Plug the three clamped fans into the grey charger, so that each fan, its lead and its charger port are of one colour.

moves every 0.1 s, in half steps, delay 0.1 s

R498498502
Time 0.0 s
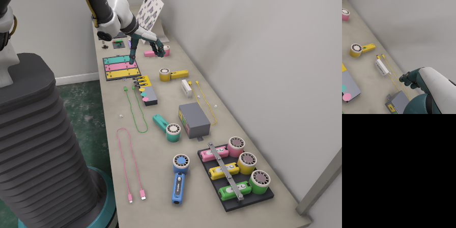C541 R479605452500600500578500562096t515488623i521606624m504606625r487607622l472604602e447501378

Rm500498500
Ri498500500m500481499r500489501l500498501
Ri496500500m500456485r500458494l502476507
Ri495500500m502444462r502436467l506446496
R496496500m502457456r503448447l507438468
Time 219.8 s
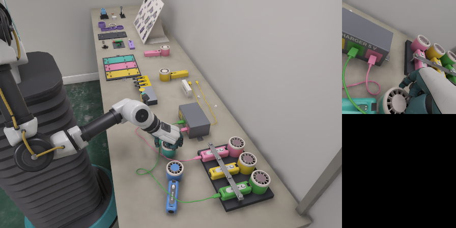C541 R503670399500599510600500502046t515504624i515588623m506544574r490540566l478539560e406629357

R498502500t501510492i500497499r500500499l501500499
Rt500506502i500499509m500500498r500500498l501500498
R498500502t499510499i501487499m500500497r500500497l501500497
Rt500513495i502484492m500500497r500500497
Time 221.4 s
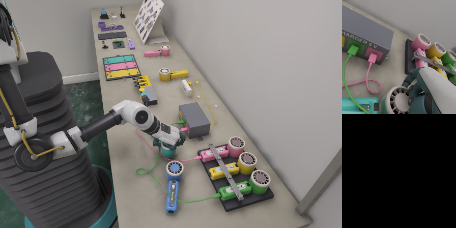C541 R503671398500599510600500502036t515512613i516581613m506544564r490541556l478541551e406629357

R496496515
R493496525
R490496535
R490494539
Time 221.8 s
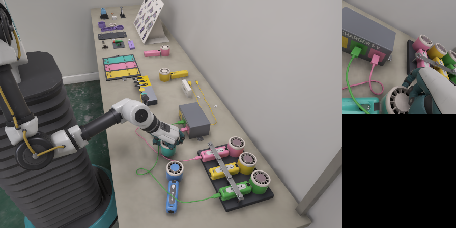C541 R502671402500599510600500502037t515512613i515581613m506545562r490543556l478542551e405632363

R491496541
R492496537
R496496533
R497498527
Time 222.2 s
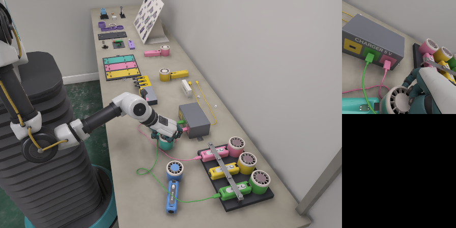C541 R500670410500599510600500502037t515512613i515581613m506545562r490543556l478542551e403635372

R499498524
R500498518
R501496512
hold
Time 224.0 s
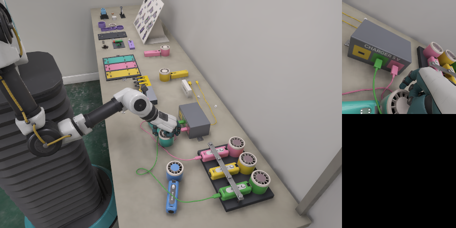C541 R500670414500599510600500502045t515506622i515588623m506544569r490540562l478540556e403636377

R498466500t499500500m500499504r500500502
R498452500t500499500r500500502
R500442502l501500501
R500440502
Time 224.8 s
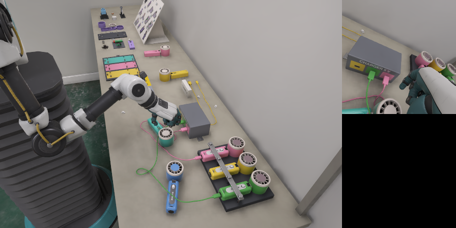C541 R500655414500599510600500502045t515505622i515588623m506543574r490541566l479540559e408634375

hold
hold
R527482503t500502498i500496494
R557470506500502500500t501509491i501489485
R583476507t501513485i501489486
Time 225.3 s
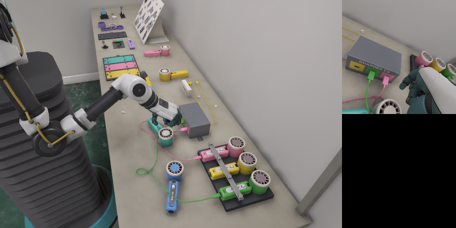C541 R504653414500599510600499502043t515506621i515585620m506543574r490541566l479539560e413633376

R589492508t501511487i501491491
R573496506t501509493i501491498
R547496505t501506498i501495500
R518496502i501495500
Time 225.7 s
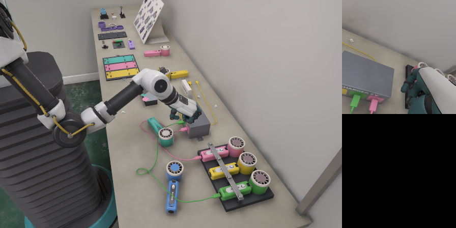C541 R520652415499599510600500501022t516520607i517571608m506543574r490541566l479539560e425629382

Rt500501500i500497500
Rt500501500i500497500
Rt500503500
hold
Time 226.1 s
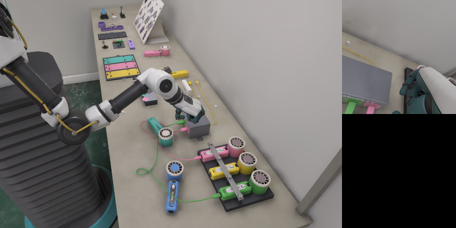C541 R522652415500599510600500501017t516523607i517568608m506543574r490541566l479539560e426629382

Rt500502499i500497499m500500499
Rt501502500i500500499m500501500
Rt501502499i501497499
Rt501501500i500501500m500500501
hold
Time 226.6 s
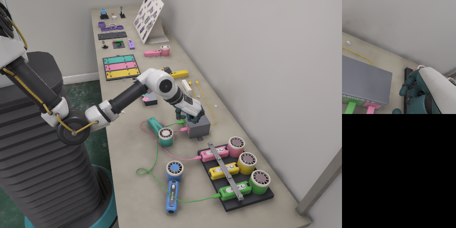C541 R522652415500599510600500501012t518527606i518566607m506543574r490541566l479539560e426629382

hold
B500501501
B504506505
B512516514
R499498508 B520528525
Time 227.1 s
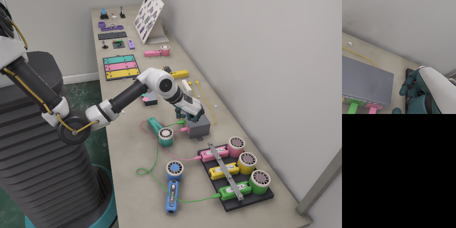C541 R522652420500599511600500503013t518527606i517567607m506543574r490541566l479539560e427629387

B526539534
B531547541
B533551544
B533551544
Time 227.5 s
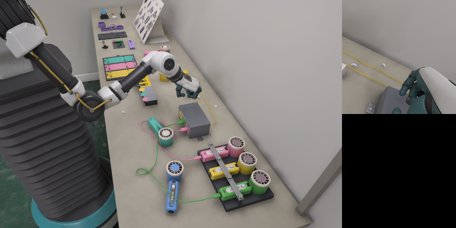C541 R522652464499599510599500514013t518527606i517567607m506543574r490541566l479539560e431629418

B532549542
B528542537
B522534530
B515523521
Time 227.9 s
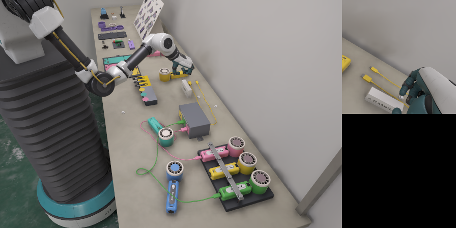C541 R518652504498600509597500525013t518527606i517567607m506543574r490541566l479539560e433629447

B508511511
hold
hold
hold
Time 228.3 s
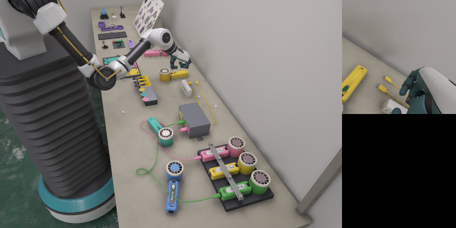C541 R517652509497599510596500527013t518527606i517567607m506543574r490541566l479539560e433629451

hold
hold
hold
R498496500
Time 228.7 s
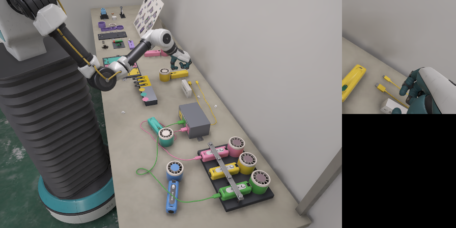C541 R517652510497599510596500527013t518527606i517567607m506543574r490541566l479539560e433629452

hold
hold
hold
R519496507500502500500
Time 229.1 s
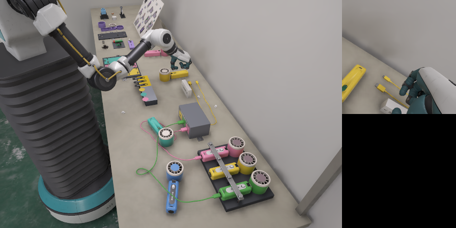C541 R517652509497599510596500527013t518527606i517567607m506543574r490541566l479539560e433629452

R544500515500506500500
R564520520500510500500
R566542520498512500500
R550548516498510500500
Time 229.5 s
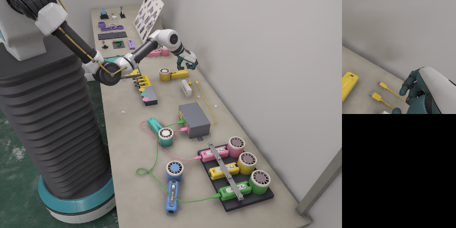C541 R529657513497599510598501521013t518527606i517567607m506543574r490541566l479539560e439624461

R531542509500508498500
R512524504
R502506500
hold
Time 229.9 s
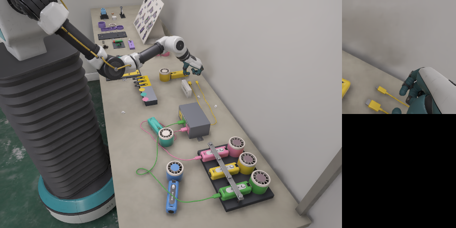C541 R533663514498599510598500518013t518527606i517567607m506543574r490541566l479539560e440623464

hold
hold
R495506505500502500500
R494516513500506500500
R490532523500510500500
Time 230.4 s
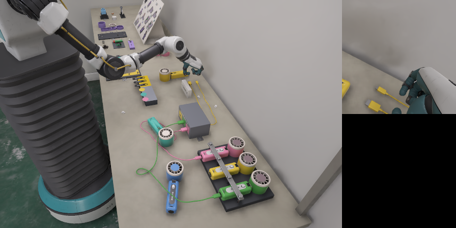C541 R533664515498599510599500517013t518527606i517567607m506543574r490541566l479539560e440623466

R490542527500512500500
R491546519500510500500
R494540511
R495534503500502498500
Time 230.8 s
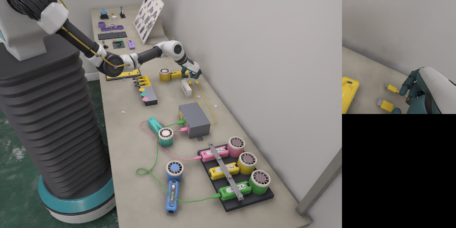C541 R532673519498599510600501510013t518527606i517567607m506543574r490541566l479539560e438623471

R496532499
R490524497500498500500
R486516498500496500500
R486510498500494500500
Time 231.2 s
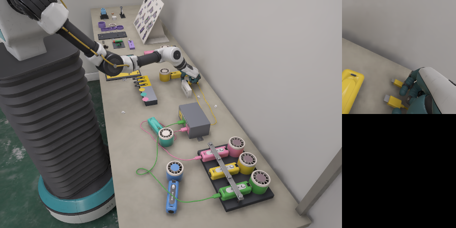C541 R531680519499599510599500511013t518527606i517567607m506543574r490541566l479539560e437623472

R488506498
R494504499
R498504500500498500500
hold
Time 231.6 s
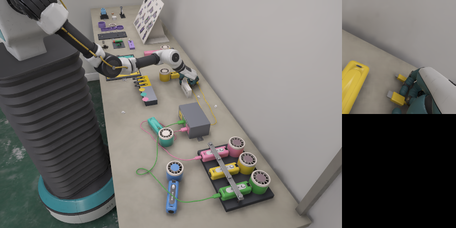C541 R529682519498599510599500513013t518527606i517567607m506543574r490541566l479539560e436624471

hold
Rt500505500i500496500
hold
Ri501496500
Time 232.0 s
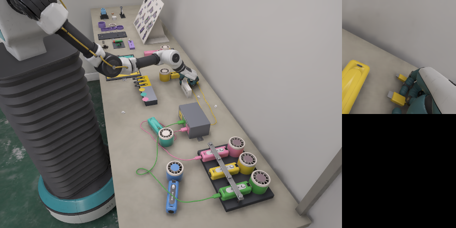C541 R530682519498599510599500514009t518530606i518564607m506543574r490541566l479539560e436624471

Ri501496500
Ri501496500
Rt500501500i500496500
Rt500499500i499500500
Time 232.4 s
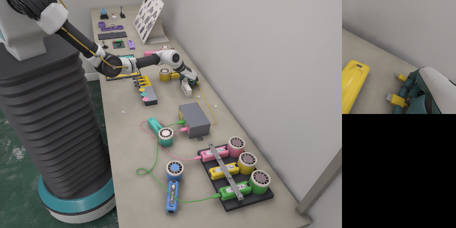C541 R530682519498599510599500514005t518532606i519561607m506543574r490541566l479539560e436624471

Rt500501499i500498499m500500499l500500499
Rt501504498i501496498m500500497r500500497l501500497
Rt500507497i501494497
Rt500506498m500500497r500500497l501501497
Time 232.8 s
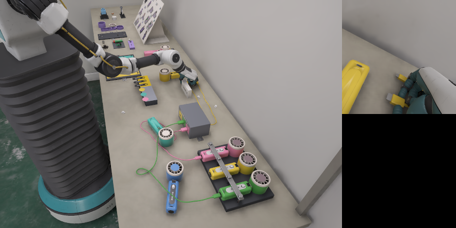C541 R530682519498599510599500514004t518533605i518560607m506543572r490540564l479539557e436624471

Rt500507498i501493498m500500497r500500497l501501497
Rm500500497
Ri501492497m500500497r500500497l500500498
Rm500500497r500500497l500500498
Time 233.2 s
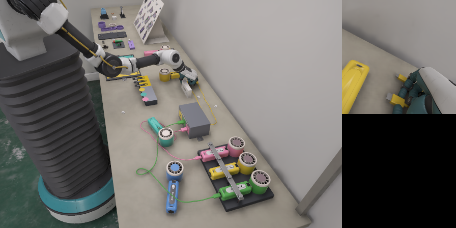C541 R530682519498599510599500514004t518533606i518560608m506543568r490540561l479540554e436624471

hold
R498498502t500507497m500500497r500501497l500501498
R497496504
R497494510
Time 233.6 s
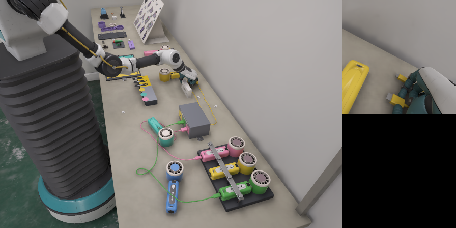C541 R530682519498599510599500514004t518533606i518560608m506543565r490541557l479541552e436624471

R495494517m500501498r500501499l500501499
R494494525
R493494529
R494496525m500501499r499501499
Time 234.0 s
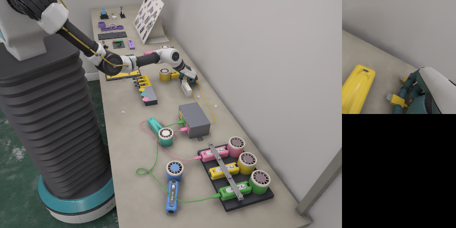C541 R529682524498599510599501514004t518533606i518560608m506544563r490542556l478542551e436623475

R497496520500500498500
R496498512t500504498i501496498r500501500
Rt500499500i500499500m500499501r501499500
Rt500498500i500502500
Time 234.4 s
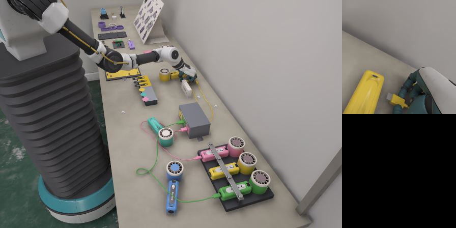C541 R529682526499599510599500514005t518533606i518560608m506545563r490542556l478542551e436622477

Rt500495500i500504500
Rt500495501i500505500
Rt500497500i499504500
hold
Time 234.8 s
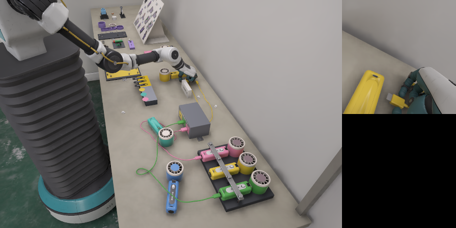C541 R529682526499599510599500514012t518528606i517565608m506544564r491541556l478542551e436622477

hold
R498496500504500501500
R498494500514496502500
R500494498522494503500
R501496496528492504500m500500503r500499502l500499502
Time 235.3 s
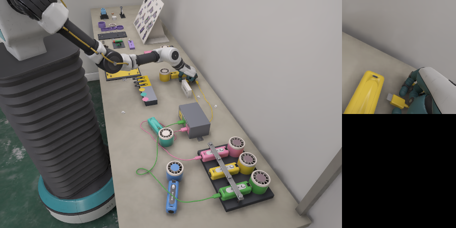C541 R529682527497599516599500515012t518528606i517566608m506544564r491541556l478542551e437623474

R501496496528492504500m500500506r499499506l500499503
R499498496526494504500m500500506r499499505l501497504
R500498498520496503500m500500506l501499505
R498500500m500500505r500500502l500500503
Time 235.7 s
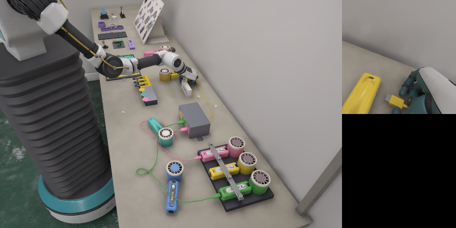C541 R529682527493594534598500520012t518528606i517566608m506544569r490540561l479539554e438624468

Rt499500500r500500502l500500503
R496500501i500501500r500500502
Rr500500502
Rr500500502l500500501
hold
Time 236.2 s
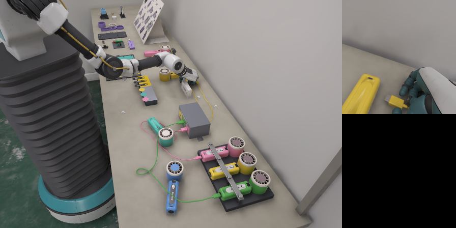C541 R529682527493593536598500521012t517528606i517566607m506544574r490540565l478539558e438624468

Rt500504501i500496501m500500501r500500502l500500501
hold
Ri500495500
Rt500503500i501495500
Ri501495500
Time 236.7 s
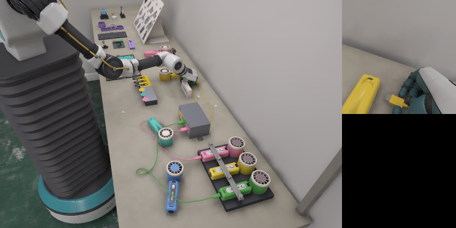C541 R529682527493593536598500521007t518531606i518562608m506544574r490540566l478539559e438624468

Ri501495500
Rt500499499i500498499
Rt500503498i500496497m500500497r500500498l501500498
Rt500506497i501494496r500500497
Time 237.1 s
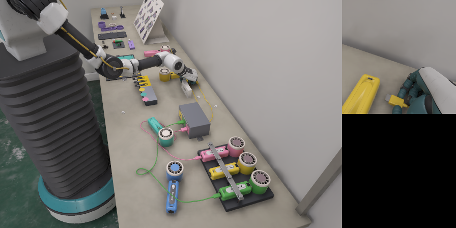C541 R529682527493593536598500520005t518531606i518559608m506544574r490540566l478539559e438624468

Rm500500497l501501497
Rt500507497i501492497m500500497r500500497
Rm500500497r500500497l501501498
Rm500500497l500500498
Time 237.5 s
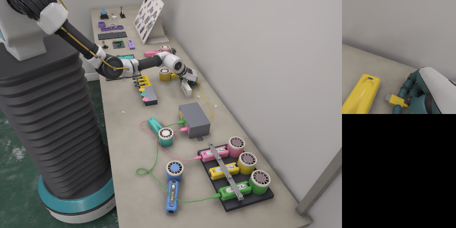C541 R529682527493593536598500521004t518533606i518559608m506544570r490540562l479540556e438624468

Rm500500497r500500497l500500498
hold
Rm500500497r500501497l500501498
R496498499t501511494i503488493m500500497l500501498
R496494499t501514492i503485491r500501498
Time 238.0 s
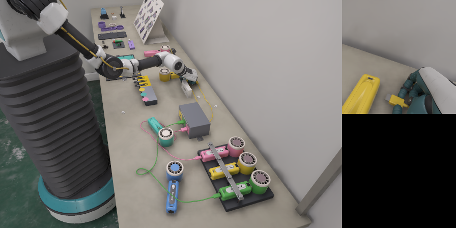C541 R529682527493593536598500521004t518533606i519559608m507544565r490541558l479541553e438624467

R498484500m500501498r500501498l500501498
R498470500t501511495i500488493m500501498
R498448500t501506498i500492496
R496426497t501506497r499501499
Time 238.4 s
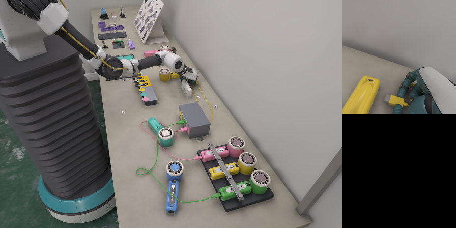C541 R529679527492593536598500520004t518533606i519559608m507545563r490542556l478542551e438624466

R493408491500508500500
R485400479500520500500r499502499
R477398468500530500500t500507496i500491495
R472400461500536498500t501509496i501489494r500501500
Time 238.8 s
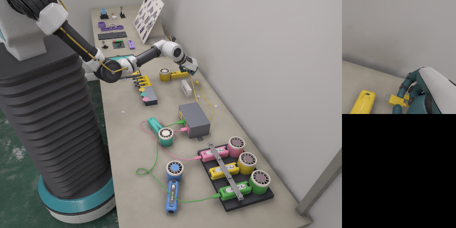C541 R527660524496593537599500511004t518533606i519559608m507545562r490543556l478542551e436627460

R467412452500540498500t501511495i501488493
R460434441500540500500t501512494i503487493
R453460426500538500500t501514493i503485492
R446480415498538500500t501515492i503484491
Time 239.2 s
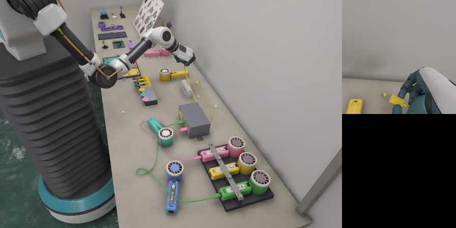C541 R521644513508593536599499483004t518533606i520559608m507545562r490543556l478542551e431630453

R441494410498538500500i501484490
R435498409498540500500
R431498412498540500500
R428498416498538500500
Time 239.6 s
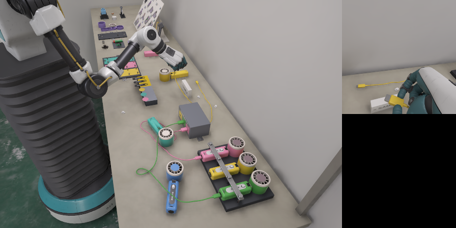C541 R509643494518593532590498457004t518533607i518559609m507545562r490543556l478542551e421633439

R430500414498538500500
R434500413498538500500
R443500408498540500500
R456500404498540500500
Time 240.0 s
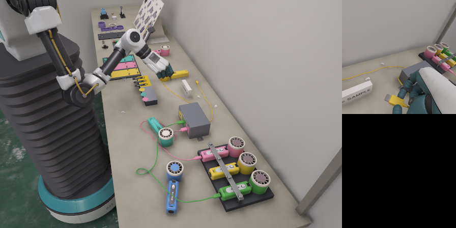C541 R496643476527593526575497434004t518533607i518559609m507545562r490543556l478542551e412632425

R468506404498538500500
R478518408498538502500
R484538419498540502500t502514493i503486491
R492560436496538501500t502512494i503487492
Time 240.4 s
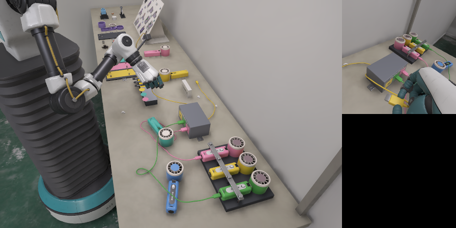C541 R490646456533593517554496416004t518533607i518559609m507545562r490543556l478542551e413622406

R504572448498534500500t501511494i502488493
R519568452498528500500t501507497i500492495
R535556459498522500500t501508496i500491494
R543548470500514500500t501509495i502490494
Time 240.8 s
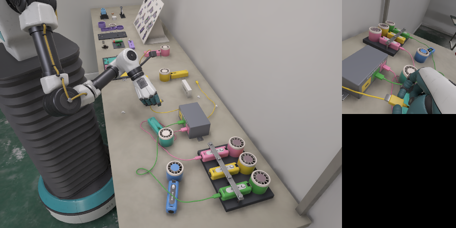C541 R492660444536593508534495406004t518533607i518559609m507545562r490543556l478542551e413621404

R545544483500510500500t501511494i502488493
R545542497t501513493i502487492
R542536506t501514492i503486491
R537528512t501516491i504485490
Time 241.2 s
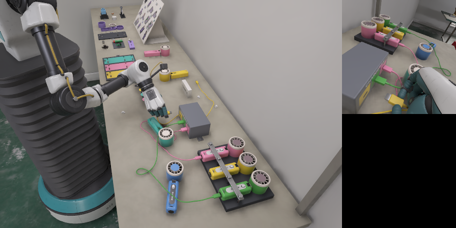C541 R501670440536593506528495404004t519532607i518559608m507545562r490543556l478542551e417624410

R529518510
R519510507t500512494i502488493
R510502503t500507497i502492496
hold
